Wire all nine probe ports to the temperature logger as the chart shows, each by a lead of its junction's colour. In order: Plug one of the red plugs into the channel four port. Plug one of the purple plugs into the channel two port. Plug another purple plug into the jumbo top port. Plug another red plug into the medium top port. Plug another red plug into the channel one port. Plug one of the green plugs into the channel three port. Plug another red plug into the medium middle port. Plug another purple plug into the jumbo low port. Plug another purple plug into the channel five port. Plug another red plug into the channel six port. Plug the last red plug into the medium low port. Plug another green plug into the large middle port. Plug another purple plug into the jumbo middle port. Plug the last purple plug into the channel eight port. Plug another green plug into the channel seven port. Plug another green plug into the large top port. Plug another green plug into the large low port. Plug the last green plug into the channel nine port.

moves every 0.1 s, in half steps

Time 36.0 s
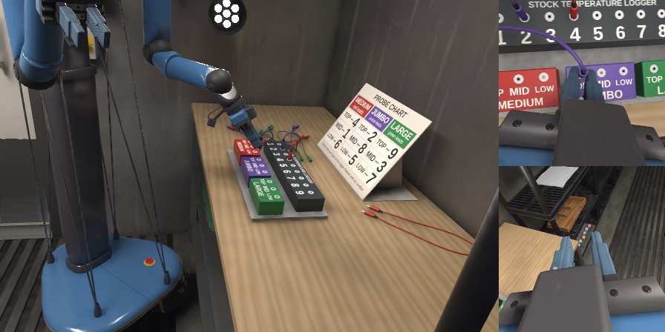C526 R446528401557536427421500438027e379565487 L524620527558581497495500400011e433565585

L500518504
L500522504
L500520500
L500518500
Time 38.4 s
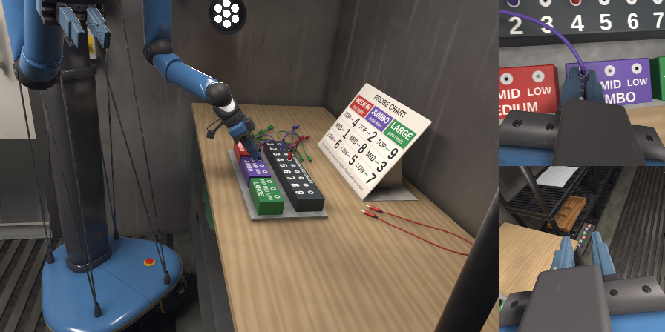C526 R447528401557536427421500438027e379565487 L524630527558581497494500400011e434565584

hold
hold
L500500500500500500500
hold
hold
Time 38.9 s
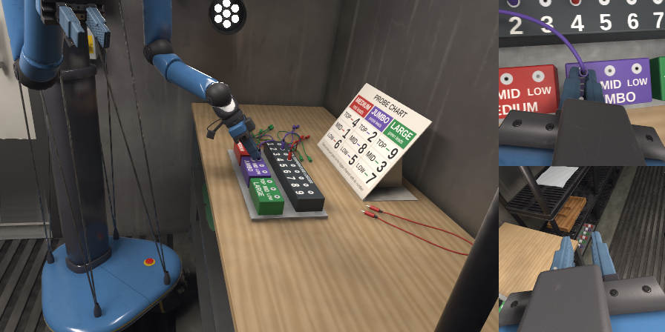C526 R446528401557536427421500438027e379565487 L524630527558581497494500400011e434565584

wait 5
L500500500500500500516
hold
hold
hold
hold
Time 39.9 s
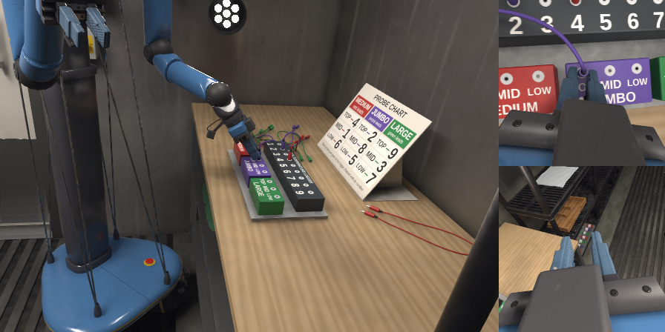C526 R446528401557536427421500438027e379565487 L523630527558581497494500400022e434565584

hold
L500498500
L491488500
L479472503
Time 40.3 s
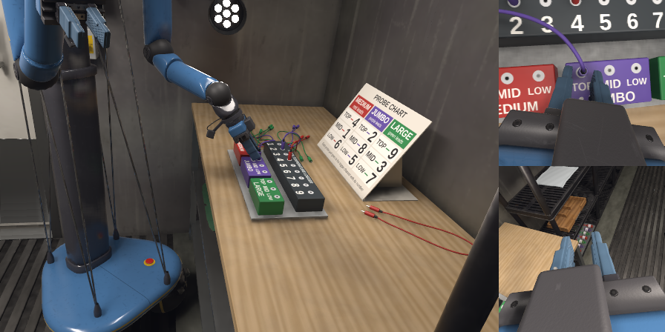C526 R446528401557536427421500438027e379565487 L523629527558581497494500400027e433565584

L477456504502500499500
L485446506503500501500
L492436514509500504500
L493428525518502508500
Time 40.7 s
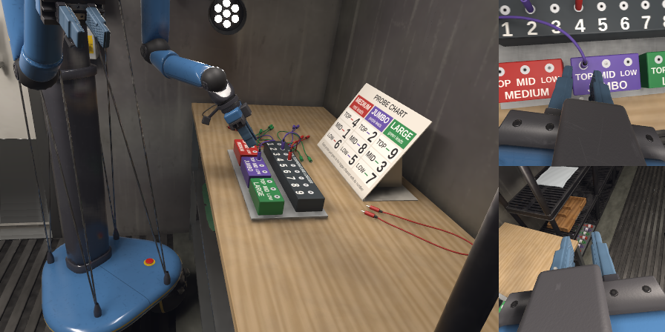C526 R446528401557536427421500438027e379565487 L519617529557582499494503400027e431565587

L496428546527504512500
L498436573535504517500
L499452595541504523500
L500468606542506529500
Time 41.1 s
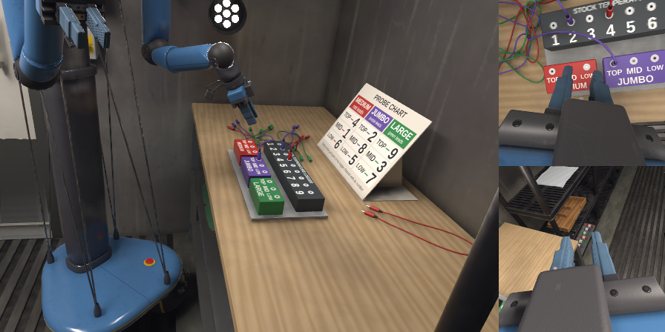C526 R446528401557536427421500438027e379565487 L518603543547586518489526404027e432565586

L500480610540508535500
L499490611541508539500
L497498612538508543500
L497504608534508548500
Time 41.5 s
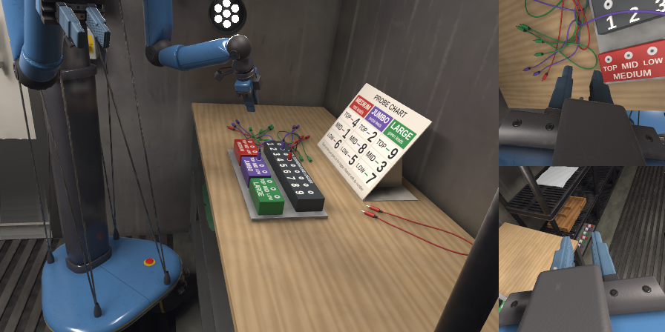C526 R446528401557536427421500438027e379565487 L518601567524588541472547416027e436565582

L495510609529510550500
L496518610524512551500
L496530606520512551500
L495542597513510552500
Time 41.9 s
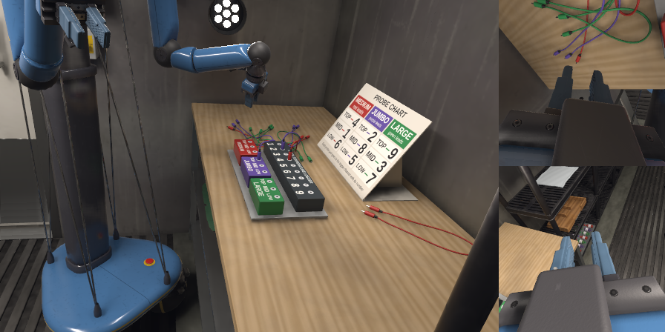C526 R446528401557536427421500438027e379565487 L517605591495583555447545428027e443565581

L494550584508506551500
L495556567504502548500
L493556552500498544500
L490552540498496540500
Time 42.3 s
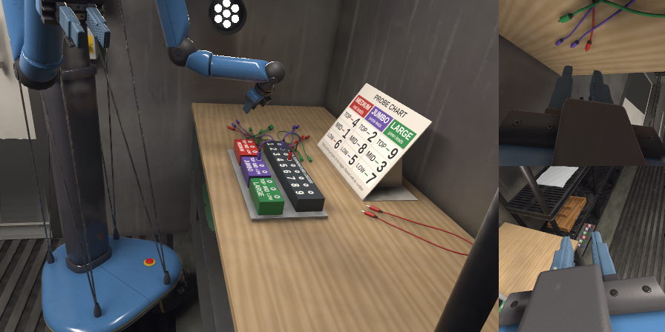C526 R446528401557536427421500438027e379565487 L515617606467575558433524430027e456562581

L488550532496498534500
L488552527494500526500
L489550525496500521500
L490546519495500516500
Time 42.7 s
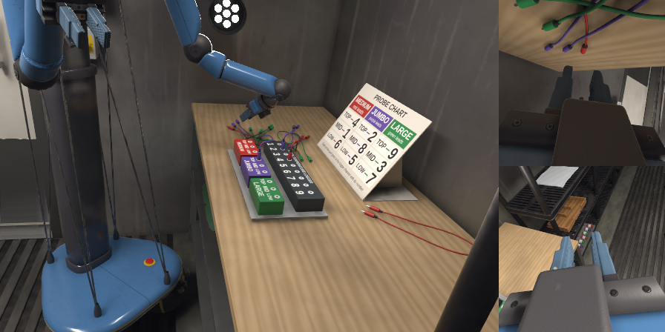C526 R447528401557536427421500438027e379565487 L513627612451567555430508429027e468559582

L490538515497500511500
L490532510497500506500
L492520507
L497508502
